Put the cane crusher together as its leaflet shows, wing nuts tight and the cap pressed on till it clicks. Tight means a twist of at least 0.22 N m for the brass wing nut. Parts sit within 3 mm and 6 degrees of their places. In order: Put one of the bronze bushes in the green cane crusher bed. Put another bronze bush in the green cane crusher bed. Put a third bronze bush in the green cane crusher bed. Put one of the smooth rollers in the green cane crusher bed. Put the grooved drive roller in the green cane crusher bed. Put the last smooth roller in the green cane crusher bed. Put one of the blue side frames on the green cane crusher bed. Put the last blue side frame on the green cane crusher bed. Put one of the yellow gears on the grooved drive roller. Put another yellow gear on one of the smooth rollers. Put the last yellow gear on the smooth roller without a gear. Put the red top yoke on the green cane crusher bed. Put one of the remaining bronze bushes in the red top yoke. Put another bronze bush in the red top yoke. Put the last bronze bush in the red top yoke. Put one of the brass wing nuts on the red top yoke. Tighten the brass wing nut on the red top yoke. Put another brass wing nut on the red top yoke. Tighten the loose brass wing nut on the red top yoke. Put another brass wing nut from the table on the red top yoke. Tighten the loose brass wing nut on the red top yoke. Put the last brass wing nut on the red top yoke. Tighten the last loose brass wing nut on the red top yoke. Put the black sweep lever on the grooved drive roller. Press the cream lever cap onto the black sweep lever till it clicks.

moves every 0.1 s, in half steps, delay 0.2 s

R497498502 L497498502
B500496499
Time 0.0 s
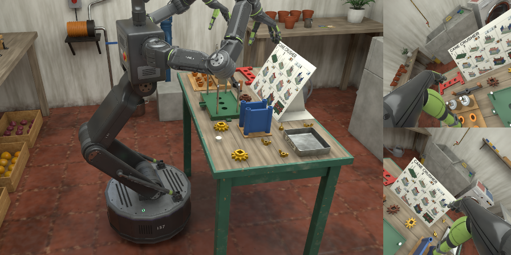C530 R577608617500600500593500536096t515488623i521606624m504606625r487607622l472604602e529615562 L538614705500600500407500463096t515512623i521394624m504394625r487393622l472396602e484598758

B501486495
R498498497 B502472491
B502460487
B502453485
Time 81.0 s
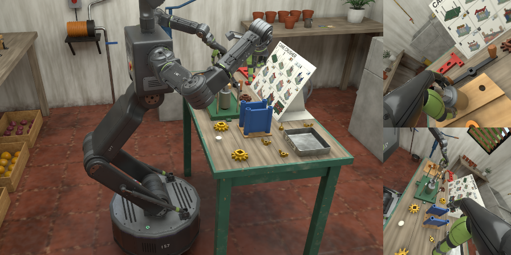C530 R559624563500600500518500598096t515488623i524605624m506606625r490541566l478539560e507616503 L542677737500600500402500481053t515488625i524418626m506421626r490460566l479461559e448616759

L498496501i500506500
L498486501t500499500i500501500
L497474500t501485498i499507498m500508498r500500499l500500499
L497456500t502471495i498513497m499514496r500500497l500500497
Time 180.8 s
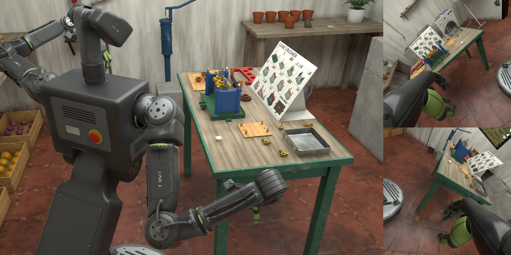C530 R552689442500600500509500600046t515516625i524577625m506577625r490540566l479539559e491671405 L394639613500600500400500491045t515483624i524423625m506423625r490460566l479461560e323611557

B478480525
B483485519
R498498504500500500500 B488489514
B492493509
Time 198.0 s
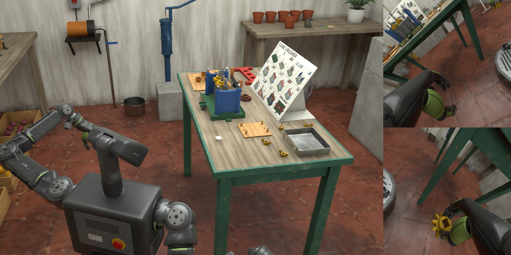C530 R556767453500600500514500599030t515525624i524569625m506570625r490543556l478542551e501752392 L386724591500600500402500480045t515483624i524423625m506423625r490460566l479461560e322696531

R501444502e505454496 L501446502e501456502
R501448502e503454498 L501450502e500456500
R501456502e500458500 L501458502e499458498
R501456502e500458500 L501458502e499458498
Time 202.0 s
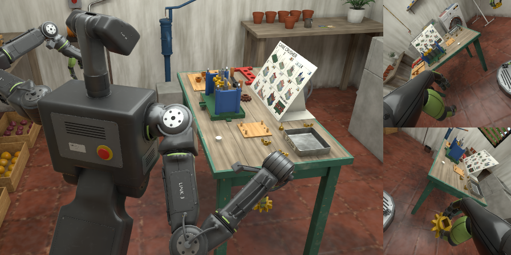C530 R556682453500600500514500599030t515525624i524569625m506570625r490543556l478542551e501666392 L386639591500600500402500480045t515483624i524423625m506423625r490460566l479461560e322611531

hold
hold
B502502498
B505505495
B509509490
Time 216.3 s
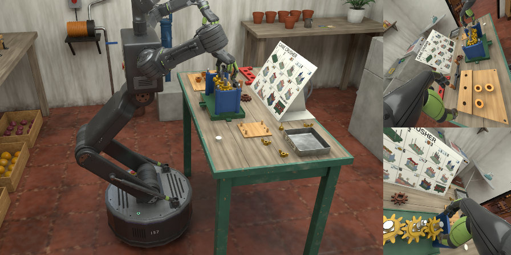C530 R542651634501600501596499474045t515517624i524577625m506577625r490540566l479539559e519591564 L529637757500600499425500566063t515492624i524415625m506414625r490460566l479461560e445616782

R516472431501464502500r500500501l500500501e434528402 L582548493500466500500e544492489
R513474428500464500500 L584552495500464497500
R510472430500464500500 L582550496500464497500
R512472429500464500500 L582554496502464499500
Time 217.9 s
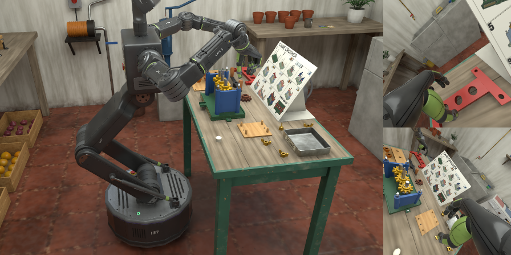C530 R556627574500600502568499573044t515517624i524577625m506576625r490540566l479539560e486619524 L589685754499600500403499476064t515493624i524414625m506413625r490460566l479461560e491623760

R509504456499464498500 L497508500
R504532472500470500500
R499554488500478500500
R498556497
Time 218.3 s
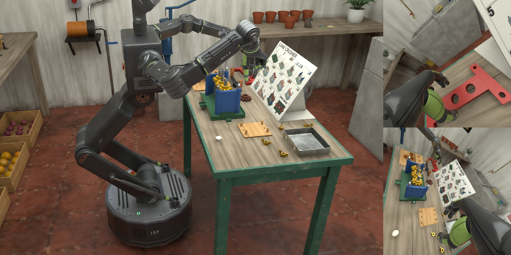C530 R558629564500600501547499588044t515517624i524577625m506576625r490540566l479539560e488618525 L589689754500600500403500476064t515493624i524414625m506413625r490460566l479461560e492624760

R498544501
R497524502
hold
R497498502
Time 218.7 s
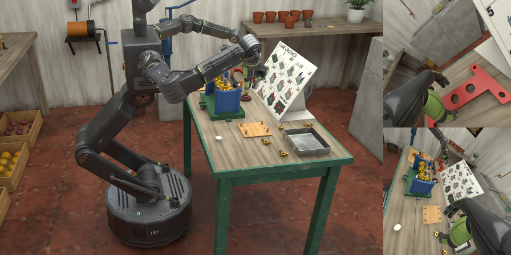C530 R558639563500600501543499590044t515517624i524577625m506576625r490540566l479539560e486622524 L589689754500600500403500477064t515493624i524414625m506413625r490460566l479461560e492624760

R497498502500498500500
hold
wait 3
R496496505 L497498502
hold
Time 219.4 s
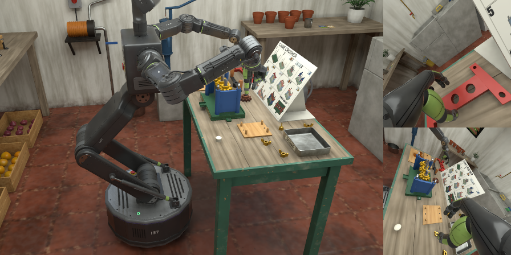C530 R558639563500600501543499591044t515517624i524577625m506576625r490540566l479539560e486622524 L589688754500600500403500477064t515493624i524414625m506413625r490460566l479461560e492624760

hold
R497496502 L497498502
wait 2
L500512503500498500500
L501528504500496500500
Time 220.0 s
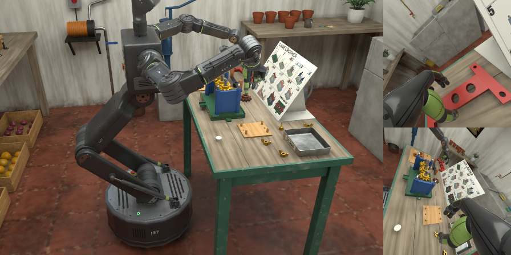C530 R558639564500600501543499591044t515517624i524577625m506576625r490540566l479539560e486622524 L589688755500600500403500477064t515493624i524414625m506413625r490460566l479461560e491624760

L500536503
L500536503
L498532504
L497526502
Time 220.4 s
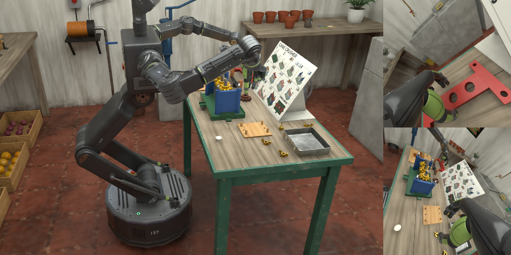C530 R558639564500600501543499591044t515517624i524577625m506576625r490540566l479539560e486622524 L589695755499600500403500475064t515493624i524414625m506413625r490460566l479461560e493628759

L497514500
hold
hold
Lt500494500i500505500m500505500
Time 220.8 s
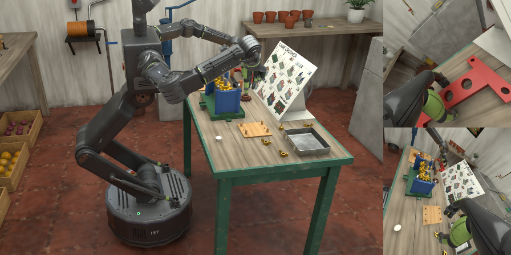C530 R558639564500600501542499591044t515517624i524577625m506576625r490540566l479539560e486622524 L589700755500600500403500475064t515493624i524414625m506413625r490460566l479461560e493631758

hold
Li500505500m500505500
Lt500495500i500505500m500505500
Lt500496500i500505500m500505500
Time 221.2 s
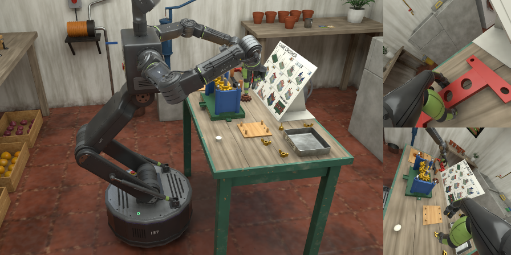C530 R558639564500600501543499591044t515517624i524577625m506576625r490540566l479539560e486622524 L589700755500600500403500475055t515488624i524418625m506418625r490460566l479461560e493630758

Lt500496500i500505500m500505500
Lt500499500i500501500m500501500
Lt501488499i500505500m500505499r500500499l500500499
Lt502476495i499511498m500511497r500500497l501500497
Lt502468492i499516497m500515495
Lt502470492r500500497
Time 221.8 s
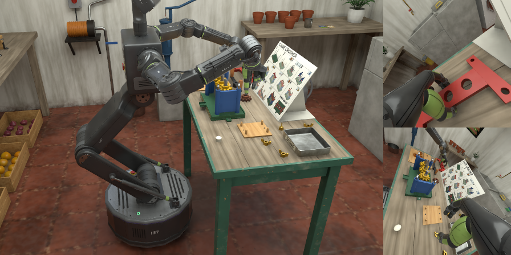C530 R558639564500600501543499591044t515517624i524577625m506576625r490540566l479539560e486622524 L589700755500600500403500475048t515484624i524421625m506421625r490460566l479461559e493630758

Lt502469492i498517497m499517496r500500497l501500497
L498496501
L498494501r500500497
L498490501r500499497l500500498
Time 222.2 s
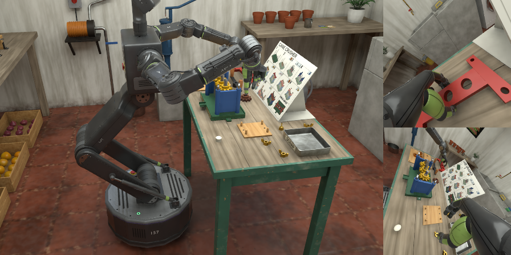C530 R558639564500600501543499591044t515517624i524577625m506576625r490540566l479539560e486622524 L589700755500600500403500475046t515483624i524422625m506422625r490460562l479461556e493630758

Re501496502 L498470501e498480501
L498448501e497470502
Re504504502 L498438501r500499498l500499498e492468506
L497444500
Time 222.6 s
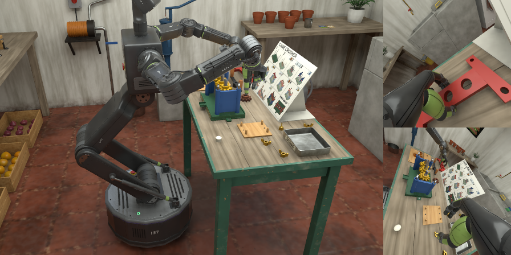C530 R558639564500600501542500591044t515517624i524577625m506576625r490540566l479539560e485622524 L590696755499600500403500475046t515483624i523422625m506422625r490459559l479461553e493627759

L498464501
L498484501r500499498l500499499
hold
hold
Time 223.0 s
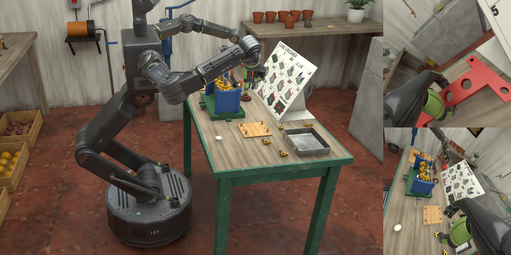C530 R558639564500600501543499590044t515517624i524577625m506576625r490540566l479539560e486623524 L589688755500600500403500475046t515483624i523422625m506422625r490458557l479460552e492624759

L497478500
L497458500
L498432501
L498414501
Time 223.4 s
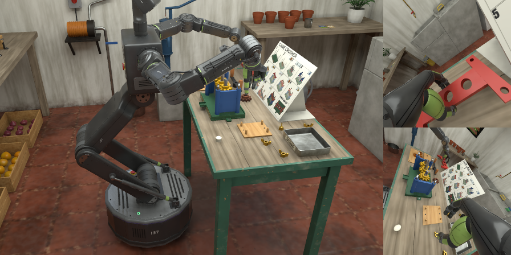C530 R558639564500600501543499591044t515517624i524577625m506576625r490540566l479539560e486623524 L590684755500600500403500475046t515483624i523422625m506422625r490458556l478459551e491622760

L498394501
L497386500e497452490
L494384495e498448487
L486386488e493448488
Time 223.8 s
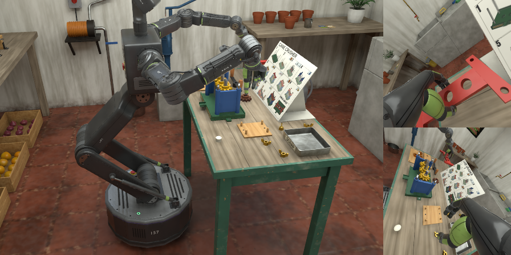C530 R558639564500600501543499591044t515517624i524577625m506576625r490540566l479539560e486623524 L589664756500600500403500475046t515484624i523423625m506422625r490458556l478459551e490614759

L468402471
L450422450
L434448435500502500500
L425474424
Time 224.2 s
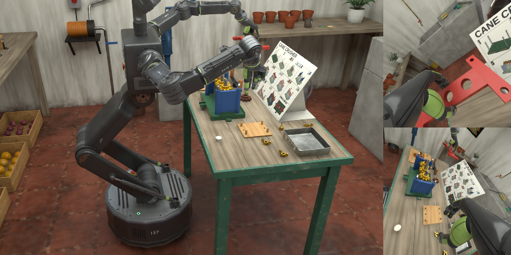C530 R558639564500600501543499591044t515517624i524577625m506576625r490540566l479539560e486623524 L584644749500600500403500475046t515484624i523423625m506422625r490458556l478459551e485603759

L421490422500502500500e463476518
L423496421498504501500e468476511
L423496418e476478505
L426496415e488478497
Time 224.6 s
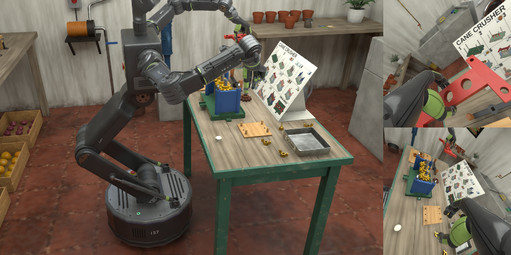C530 R558639564500600501543499591044t515517624i524577625m506576625r490540566l479539560e486623524 L568640731501600500403501477046t515484624i523423625m506423625r490458556l478459551e477598764

L434496412500502500500e498476487
L440496407e508474477
L445496401500504503500e518470467
L451496399e525468456
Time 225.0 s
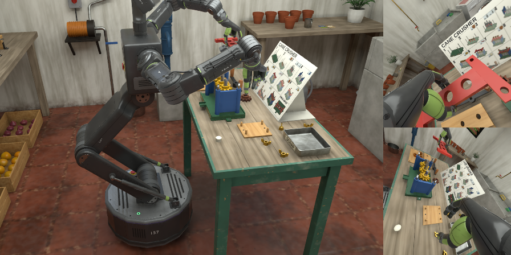C530 R558639564500600501543499591044t515517624i524577625m506576625r490540566l479539560e486623524 L554640712501600501402501478046t515484624i523423625m506423625r490458556l478459551e475593761

L460494397498502501500e532468446
L466494395500502500500e536470438
L472494393e539470428
L477496392498502501500e540472420
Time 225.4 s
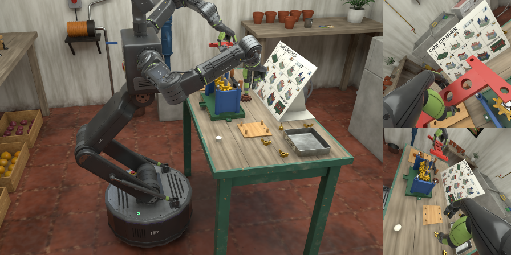C530 R558639564500600501543499591044t515517624i524577625m506576625r490540566l479539560e486622524 L545640689500600501402500481046t515484624i523423625m506423625r490458556l478459551e482586750

L479494393498504501500e536476415
L479494393t501468491i499516497m500516495r499499500l500499500e533480410
L479496396499502498500e529486408
L479504403499502498500e524490412
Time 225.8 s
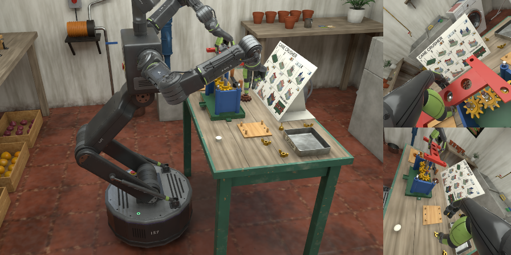C530 R558639564500600501543499590044t515517624i524577625m506576625r490540566l479539560e486622524 L541640665499600501402500482046t515484624i523423625m506422625r490457556l478459551e490580732

L484532439e524506439
L492556476e523518470
L497554500e518520487
L498536504e511514492
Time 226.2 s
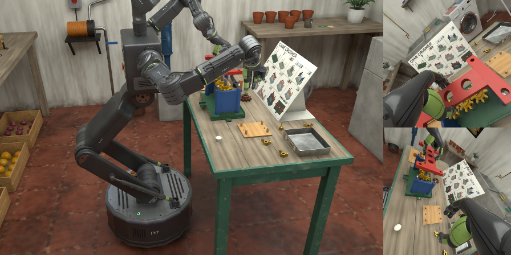C530 R558639563500600501543499590044t515517624i524577625m506576625r490540566l479539560e486622524 L539647650500600500401500483046t514483624i523423625m506422625r490457556l478458551e495581719

L497516502e506506495
hold
hold
hold
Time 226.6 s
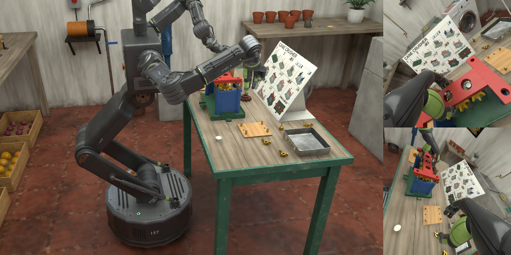C530 R558639564500600501542499591044t515517624i524577625m506576625r490540566l479539560e486622524 L539653650500600500401500483046t514483624i523423625m506422625r490457556l478458551e497583718

hold
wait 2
L498494504
Lt503468491
L497494502
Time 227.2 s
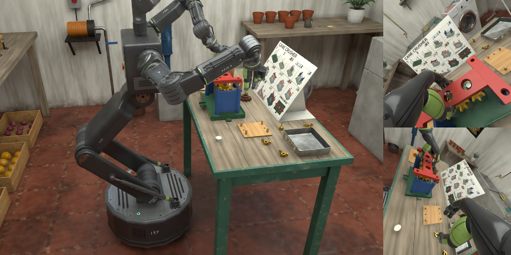C530 R558639564500600501543499591044t515517624i524577625m506576625r490540566l479539560e486622524 L539653650500600500401500483046t514483624i523423625m506422625r490457556l478458551e497583718

hold
hold
L502496499500498500500
L503500498500496500500
L502506499
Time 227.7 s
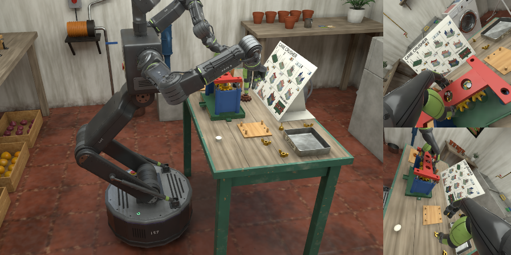C530 R558639564500600501543499591044t515517624i524577625m506576625r490540566l479539560e486622524 L539653650500600500401500483046t515483624i523423625m506422625r490457556l478458551e497583718

L498508501
L497508502
L497508502
hold
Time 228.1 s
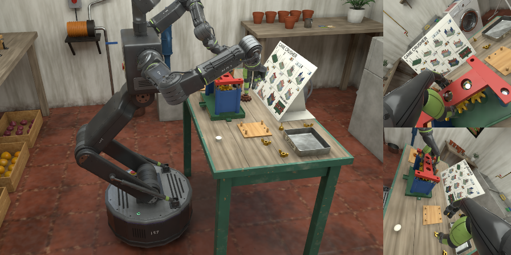C530 R558639564500600501543499590044t515517624i524577625m506576625r490540566l479539560e486622524 L540655650500600500402500482046t515483624i523423625m506422625r490457556l478458551e498584717

hold
L497494500
hold
hold
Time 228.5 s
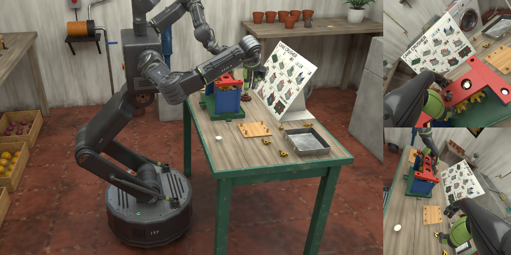C530 R558639564500600501543499591044t515517624i524577625m506576625r490540566l479539560e486622524 L540656650500600500402500482046t515483624i523423625m506422625r490457556l478458551e498585717

hold
L497506502
L497516502
L497522502
L497522502t503476494i499512498m500512496
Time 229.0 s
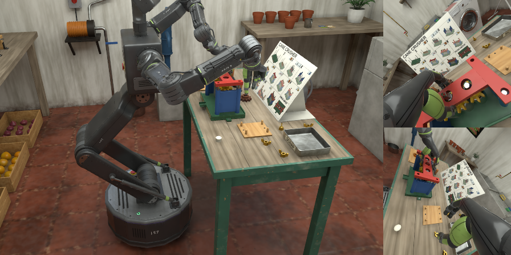C530 R558639564500600501543499591044t515517624i524577625m506576625r490540566l479539560e486622524 L540658650500600500402500481046t515483624i523423625m506422625r490457556l478458551e499586716

L497512502t501492499i500504500m500504499
Lt500501500i500499500m500499500
Lt500503500i500497500m500497500
Lt500505500i500495500m500495500
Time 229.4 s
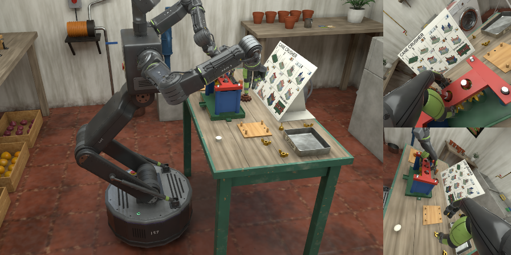C530 R558639564500600501543499591044t515517624i524577625m506576625r490540566l479539560e486622524 L540662650500600500402500482047t515484624i524422625m506422625r490457556l478458551e500587716

Lt500509500i500490500m500491500r500502503l501502504
Lt500507500i500494500m500494500r500501503l500501503
Lt500503500i500498500m500498500r500502506l501502506
Ll500501503
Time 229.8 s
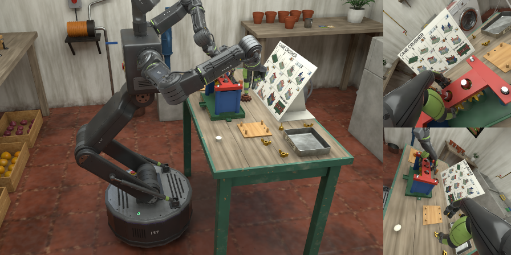C530 R558639564500600501543499591044t515517624i524577625m506576625r490540566l479539560e486622524 L540662650500600500402500481062t515491624i524414626m506415625r490458558l478459553e500587716

Ll500500503
Lt500499500r500500502l500500502
Lr500500502
hold
